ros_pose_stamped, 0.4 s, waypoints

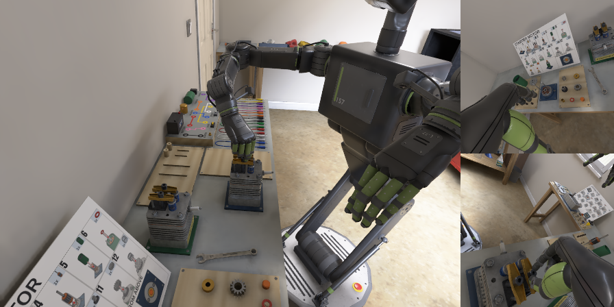R 442 -66 177, 0 1 -100, -19 98 1, 1, tips 13 35 124, 16 59 126, 7 43 71, -10 40 63, -21 39 57. L 405 344 339, 0 0 -100, -100 0 0, 96, tips 15 12 123, 21 -106 124, 4 -106 125, -13 -107 122, -28 -104 102. Base. Camera 780 530 652, -36 -74 -56, -90 43 2
right_pose: {position: {x: 0.4417, y: -0.0662, z: 0.1766}, orientation: {x: -0.094, y: 0.996, z: 0.003, w: 0.002}}
right_gripper: {position: 0.0011}
right_thumb: {thumb_x: 0.0132, thumb_y: 0.0352, thumb_z: 0.1236}
right_index: {index_x: 0.0161, index_y: 0.0589, index_z: 0.1255}
right_middle: {middle_x: 0.0065, middle_y: 0.0435, middle_z: 0.0711}
right_ring: {ring_x: -0.0098, ring_y: 0.0399, ring_z: 0.0632}
right_little: {little_x: -0.0206, little_y: 0.0389, little_z: 0.0571}
left_pose: {position: {x: 0.4048, y: 0.3440, z: 0.3391}, orientation: {x: 0.707, y: -0.707, z: 0.000, w: 0.002}}
left_gripper: {position: 0.0960}
left_thumb: {thumb_x: 0.0150, thumb_y: 0.0120, thumb_z: 0.1231}
left_index: {index_x: 0.0211, index_y: -0.1057, index_z: 0.1242}
left_middle: {middle_x: 0.0040, middle_y: -0.1062, middle_z: 0.1253}
left_ring: {ring_x: -0.0126, ring_y: -0.1069, ring_z: 0.1215}
left_little: {little_x: -0.0282, little_y: -0.1044, little_z: 0.1022}
base: {forward: 0.0000, left: 0.0000, turn_left: 0.000}

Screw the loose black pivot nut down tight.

right_pose: {position: {x: 0.4408, y: -0.0661, z: 0.1769}, orientation: {x: 0.219, y: 0.976, z: 0.008, w: 0.006}}
right_gripper: {position: 0.0000}
right_thumb: {thumb_x: 0.0182, thumb_y: 0.0480, thumb_z: 0.1194}
right_index: {index_x: 0.0184, index_y: 0.0438, index_z: 0.1200}
right_middle: {middle_x: 0.0065, middle_y: 0.0435, middle_z: 0.0672}
right_ring: {ring_x: -0.0098, ring_y: 0.0399, ring_z: 0.0592}
right_little: {little_x: -0.0207, little_y: 0.0396, little_z: 0.0536}
left_pose: {position: {x: 0.4051, y: 0.3447, z: 0.3388}, orientation: {x: 0.707, y: -0.707, z: 0.000, w: 0.002}}
